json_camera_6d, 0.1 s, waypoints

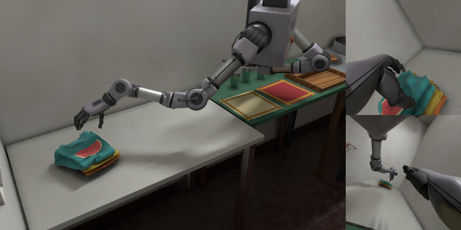R 341 -218 1759, -56 82 -8, -65 -50 -58, 29, tips 55 104 74, 30 143 97, 5 154 102, -20 144 98, -44 122 85. L -359 44 1388, -25 87 42, 91 6 42, 77, tips 15 -1 124, 24 -90 126, 5 -97 125, -15 -97 121, -38 -96 106. Base. Camera 1703, -2 -85 -52
{"right": {"position": [0.341, -0.218, 1.759], "rotation": [0.513, 0.273, -0.814, -0.647, -0.501, -0.575], "gripper": 0.029, "thumb": [0.055, 0.104, 0.074], "index": [0.030, 0.143, 0.097], "middle": [0.005, 0.154, 0.102], "ring": [-0.020, 0.144, 0.098], "little": [-0.044, 0.122, 0.085]}, "left": {"position": [-0.359, 0.044, 1.388], "rotation": [-0.336, -0.488, 0.806, 0.908, 0.061, 0.415], "gripper": 0.077, "thumb": [0.015, -0.001, 0.124], "index": [0.024, -0.090, 0.126], "middle": [0.005, -0.097, 0.125], "ring": [-0.015, -0.097, 0.121], "little": [-0.038, -0.096, 0.106]}, "base": [0.000, 0.000, 0.000]}

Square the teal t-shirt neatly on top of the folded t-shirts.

{"right": {"position": [0.341, -0.219, 1.759], "rotation": [0.513, 0.273, -0.814, -0.647, -0.501, -0.575], "gripper": 0.029, "thumb": [0.055, 0.104, 0.074], "index": [0.030, 0.143, 0.098], "middle": [0.005, 0.153, 0.102], "ring": [-0.020, 0.144, 0.099], "little": [-0.044, 0.122, 0.085]}, "left": {"position": [-0.361, 0.041, 1.394], "rotation": [-0.368, -0.474, 0.800, 0.896, 0.050, 0.442], "gripper": 0.059, "thumb": [0.015, -0.012, 0.124], "index": [0.023, -0.080, 0.126], "middle": [0.005, -0.087, 0.125], "ring": [-0.014, -0.086, 0.121], "little": [-0.037, -0.091, 0.108]}, "base": [0.001, 0.000, 0.001]}
